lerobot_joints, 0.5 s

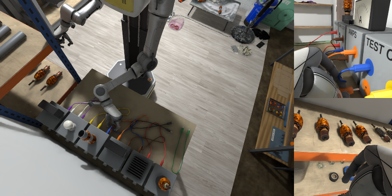R joints -34 11 -12 134 -12 -64 49, 327 -330 847, 12 17 -98, 82 -57 0, 13, tips 16 30 122, 18 72 124, 7 47 80, -11 44 71. L joints 16 6 -28 71 -48 -84 141, 650 281 829, 62 21 -76, 7 -97 -21, 0, tips 18 -40 123, 19 -62 124, 7 -49 67, -11 -47 60. Torso joints 841. Base. Camera 739 484 1720, -38 -13 -92, -49 87 8
{"right_j1.pos": -34.2, "right_j2.pos": 11.3, "right_j3.pos": -11.7, "right_j4.pos": 134.0, "right_j5.pos": -12.4, "right_j6.pos": -64.4, "right_j7.pos": 48.8, "right_grip.pos": 13, "right_thumb_x.pos": 16.3, "right_thumb_y.pos": 29.9, "right_thumb_z.pos": 121.8, "right_index_x.pos": 18.1, "right_index_y.pos": 71.8, "right_index_z.pos": 123.9, "right_middle_x.pos": 6.7, "right_middle_y.pos": 47.2, "right_middle_z.pos": 80.0, "right_ring_x.pos": -10.7, "right_ring_y.pos": 43.9, "right_ring_z.pos": 71.1, "left_j1.pos": 16.5, "left_j2.pos": 6.5, "left_j3.pos": -28.0, "left_j4.pos": 71.1, "left_j5.pos": -48.3, "left_j6.pos": -84.3, "left_j7.pos": 140.5, "left_grip.pos": 0, "left_thumb_x.pos": 17.9, "left_thumb_y.pos": -39.9, "left_thumb_z.pos": 122.6, "left_index_x.pos": 19.2, "left_index_y.pos": -61.9, "left_index_z.pos": 123.7, "left_middle_x.pos": 6.9, "left_middle_y.pos": -49.3, "left_middle_z.pos": 67.0, "left_ring_x.pos": -11.0, "left_ring_y.pos": -46.7, "left_ring_z.pos": 60.2, "t1.pos": 840.9, "forward.pos": 0.0, "left.pos": 0.0, "turn_left.pos": 0.0}

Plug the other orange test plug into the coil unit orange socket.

{"right_j1.pos": -34.3, "right_j2.pos": 11.3, "right_j3.pos": -11.7, "right_j4.pos": 134.0, "right_j5.pos": -12.4, "right_j6.pos": -64.4, "right_j7.pos": 48.8, "right_grip.pos": 13, "right_thumb_x.pos": 16.5, "right_thumb_y.pos": 29.3, "right_thumb_z.pos": 121.8, "right_index_x.pos": 18.1, "right_index_y.pos": 71.6, "right_index_z.pos": 123.9, "right_middle_x.pos": 6.9, "right_middle_y.pos": 47.4, "right_middle_z.pos": 79.4, "right_ring_x.pos": -10.7, "right_ring_y.pos": 44.0, "right_ring_z.pos": 70.3, "left_j1.pos": 17.3, "left_j2.pos": 6.6, "left_j3.pos": -27.4, "left_j4.pos": 71.0, "left_j5.pos": -46.9, "left_j6.pos": -84.1, "left_j7.pos": 138.1, "left_grip.pos": 0, "left_thumb_x.pos": 18.9, "left_thumb_y.pos": -51.0, "left_thumb_z.pos": 118.4, "left_index_x.pos": 20.8, "left_index_y.pos": -51.3, "left_index_z.pos": 118.3, "left_middle_x.pos": 6.9, "left_middle_y.pos": -48.8, "left_middle_z.pos": 67.0, "left_ring_x.pos": -10.9, "left_ring_y.pos": -46.7, "left_ring_z.pos": 60.3, "t1.pos": 840.9, "forward.pos": 0.1, "left.pos": 0.0, "turn_left.pos": 0.0}
